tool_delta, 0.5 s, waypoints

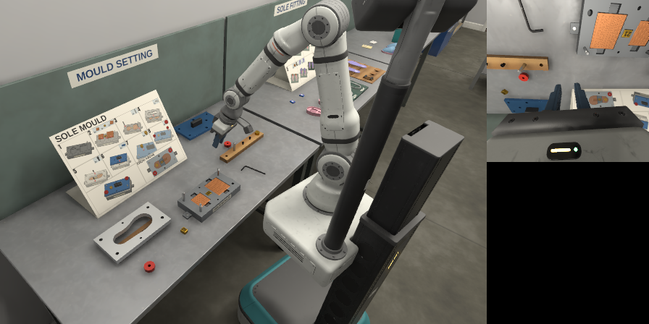R -49 743 996, -27 95 14, -50 -1 -87, 25. Base. Camera 885, 4 64 77, 100 -6 0

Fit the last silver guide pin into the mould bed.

R512380536507525530502 B500500500
